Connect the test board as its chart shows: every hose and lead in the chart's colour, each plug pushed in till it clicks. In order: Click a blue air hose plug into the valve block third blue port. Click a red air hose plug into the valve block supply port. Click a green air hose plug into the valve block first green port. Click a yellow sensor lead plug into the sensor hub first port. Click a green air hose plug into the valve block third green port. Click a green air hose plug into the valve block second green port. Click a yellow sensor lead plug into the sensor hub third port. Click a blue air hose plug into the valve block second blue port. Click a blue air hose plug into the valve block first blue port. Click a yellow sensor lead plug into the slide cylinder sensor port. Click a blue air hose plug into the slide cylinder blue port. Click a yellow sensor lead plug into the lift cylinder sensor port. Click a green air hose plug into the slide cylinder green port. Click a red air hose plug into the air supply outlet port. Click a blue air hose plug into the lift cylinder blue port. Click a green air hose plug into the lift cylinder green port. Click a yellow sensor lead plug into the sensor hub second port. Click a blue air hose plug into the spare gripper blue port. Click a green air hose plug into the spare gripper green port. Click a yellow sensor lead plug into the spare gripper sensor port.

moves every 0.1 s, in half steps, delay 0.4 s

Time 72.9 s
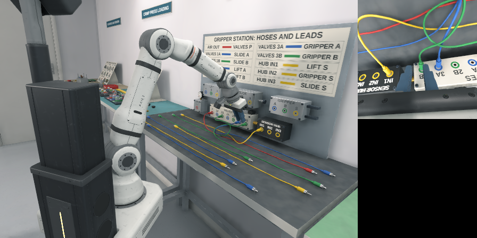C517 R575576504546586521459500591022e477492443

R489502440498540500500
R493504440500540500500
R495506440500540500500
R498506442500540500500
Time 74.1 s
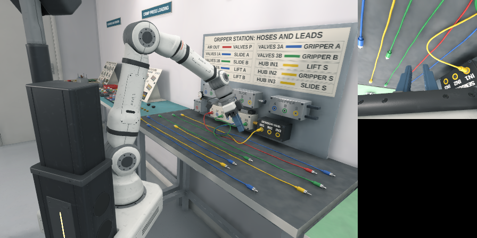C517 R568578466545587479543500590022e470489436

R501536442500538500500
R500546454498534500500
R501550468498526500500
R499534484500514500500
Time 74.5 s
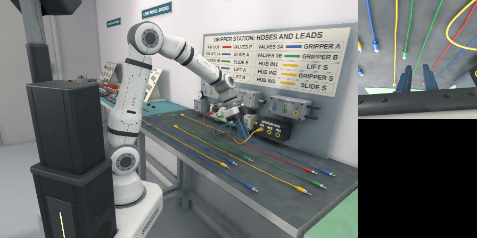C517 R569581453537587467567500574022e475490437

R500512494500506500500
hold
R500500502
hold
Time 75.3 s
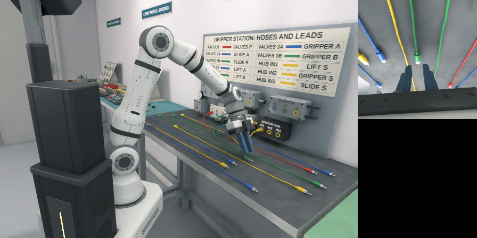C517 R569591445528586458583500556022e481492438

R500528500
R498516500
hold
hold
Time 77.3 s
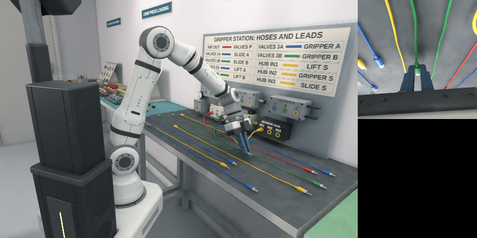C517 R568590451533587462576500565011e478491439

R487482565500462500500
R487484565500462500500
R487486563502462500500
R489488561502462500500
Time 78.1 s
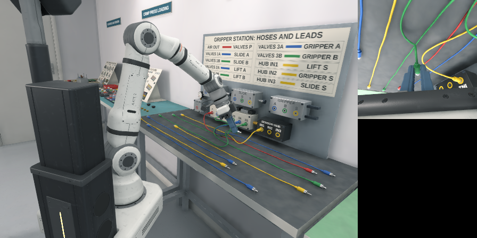C517 R563581479548587486529500596011e469489438

R491490564502462500500
R491490566502462500500
R493492568500462500500
R495494568500462500500
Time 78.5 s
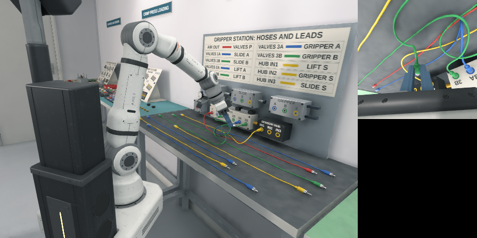C517 R561579492550587499502500600011e468489439

R503500572502462502500
R511506574502462500500
R525520571500462500500
R533532563500464500500
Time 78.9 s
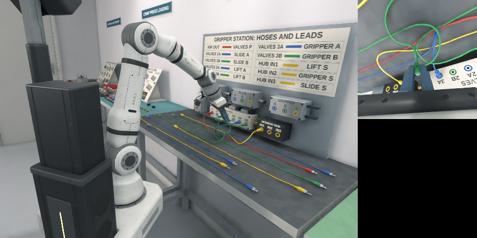C517 R559577506548587513474500597011e469490442

R534536547502478500500
R525534529502492500500
R513520513
hold
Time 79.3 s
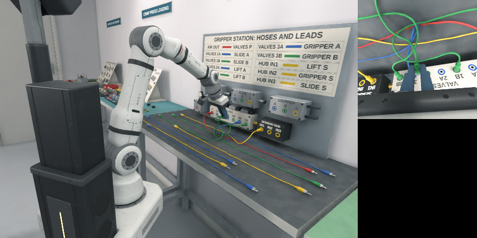C517 R562579521543587525449500586011e477493449

hold
hold
R508500504
R516498507498498498500
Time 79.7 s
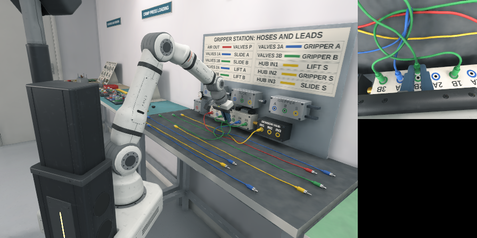C517 R567585526541587529443499582011e482496453

R516500509
R510500508
R506498506
R508500504
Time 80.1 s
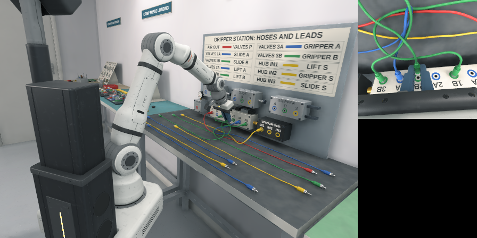C517 R568585527541587529443499582011e483496454

R512498507
R516500509
R519500513
R521500513
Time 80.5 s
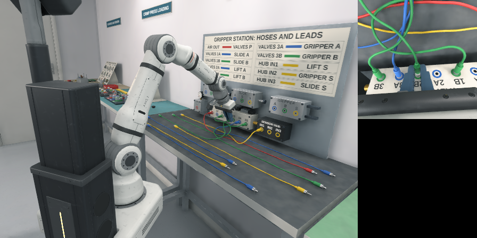C517 R570585528541587528442501582011e484497455

R521500513
hold
R506500504
R500500500
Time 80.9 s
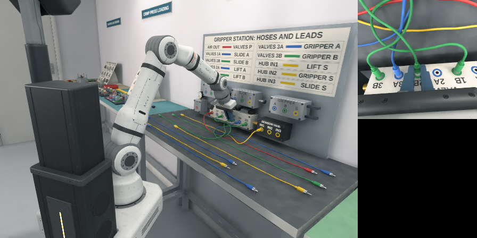C517 R571585529540588527442501582011e486498457

R498500498
hold
hold
R500498500500500502510
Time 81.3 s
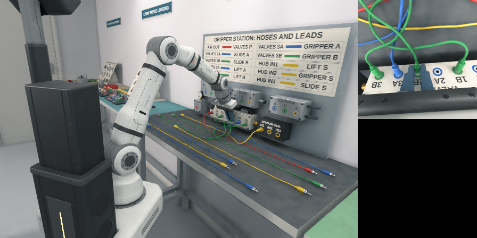C517 R572585529540587528442501582011e485498456

R502498500
hold
R498498498
R484482493500498498500
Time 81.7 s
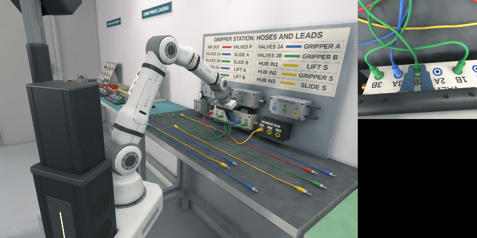C517 R572585529541587528442501582011e485498456

R469464485500494498500
R449456478500482500500
R435462477500468502500
R429472481500462500500
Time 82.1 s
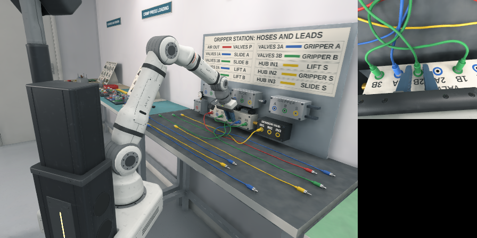C517 R571584529541587528442500582021e484497455

R429480487500460500500
R432492495500460502500
R434498501500460502500
R434500507500460500500
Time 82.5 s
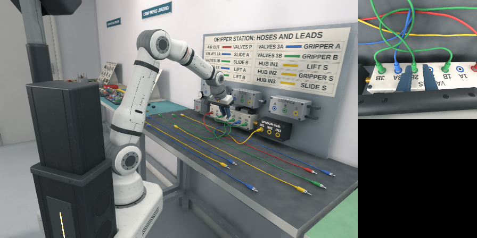C517 R560576525536587535430500571021e474492446

R434502511500460500500
R436506513500460502500
R441506515500460502500
R441506517500460500500
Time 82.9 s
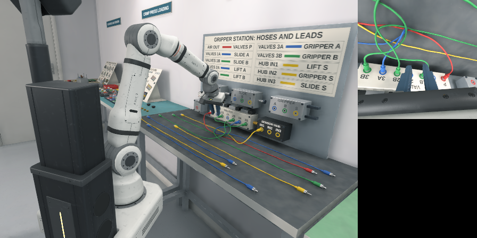C517 R546575524524587544412500548021e468489441

R439508519500460500500
R441510519500460500500
R441510519500460502500
R439512521500460502500
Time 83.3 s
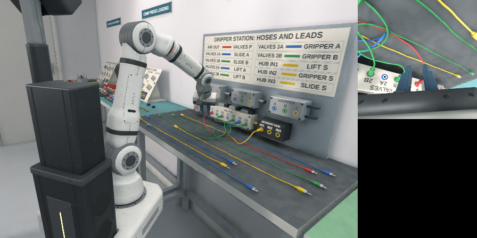C517 R532576527511587549402500521021e466489440

R439514521500460500500
R439516521500460500500
R437520521500460502500
R435528521500462502500
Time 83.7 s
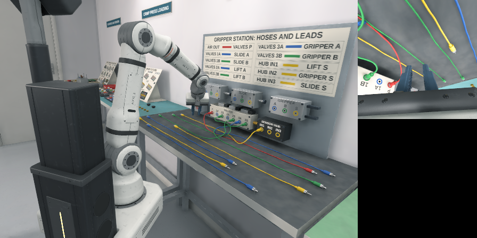C517 R520578531496587550400500492021e465489441

R439538519500462500500
R451546516500466500500
R468550509500474502500
R484532505500486502500
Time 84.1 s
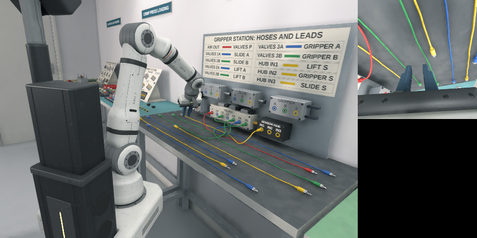C517 R506582535482587546407500463021e466490445

hold
hold
R500500500
R500504500
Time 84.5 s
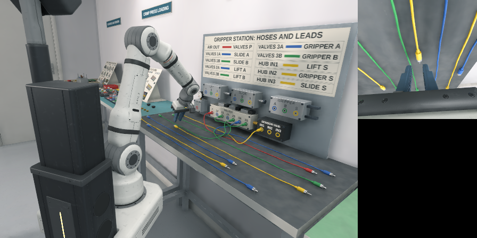C517 R497592538472587541417500444021e469492451

R498516498
R498530498
R498534498
R500526500
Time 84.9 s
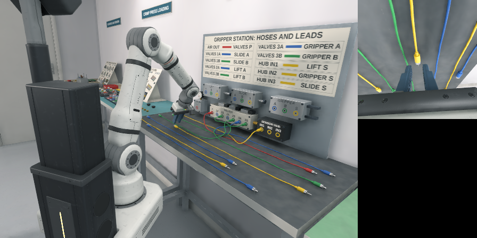C517 R497592538472587541418500443021e469492451

R500514500
hold
hold
R500502498500500500479
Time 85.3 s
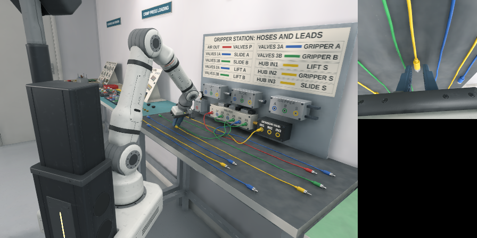C517 R497598538472587541417500444021e471493454

hold
hold
hold
hold
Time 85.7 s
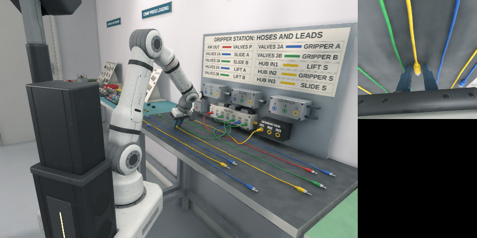C517 R497599538472587541417500444020e471493454

hold
R510480492500502500500
R523460481500508500500
R548446464500518500500
R572450447500528500500
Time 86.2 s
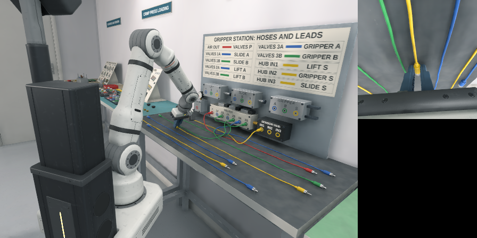C517 R497599538472587541417500444011e471493454

R585460436500536500500
R587468432500538500500
R587476434498538500500
R587480434498540498500
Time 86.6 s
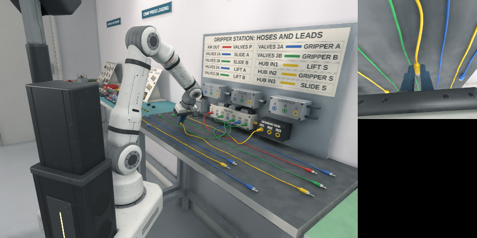C517 R506589531477586545411500454011e469490446

R583484436500540498500
R579484439500540498500
R580488441498540500500
R580488441498540500500
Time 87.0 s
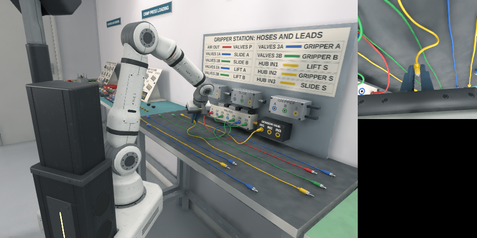C517 R525584517490586549402500481011e467489438

R580488441500540500500
R580490441500540498500
R580490441500540498500
R580490441500540500500
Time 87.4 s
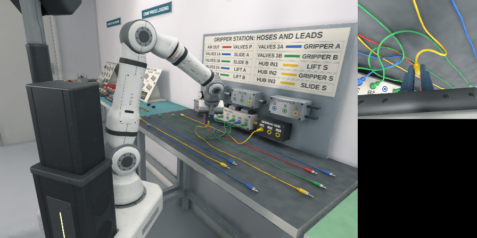C517 R541581504504587550400500509011e468488435

R582492440498542500500
R584492440498540498500
R586492440500540498500
R589494438500540500500
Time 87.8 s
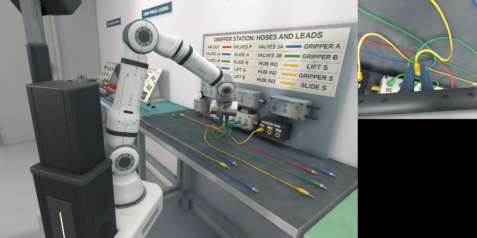C517 R558579492519586547407499538011e470489433

R598498442500540500500
R602504448498538500500
R603518466498536498500
R595532486500530498500
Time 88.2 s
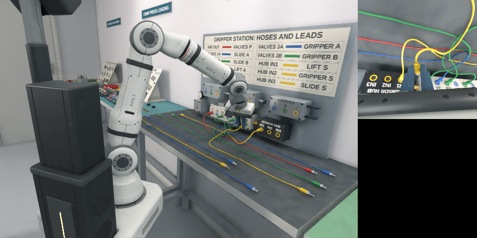C517 R576577479531586539422499563011e477490433

R570538503500518498500
R544536510
R520522509500502498500
hold
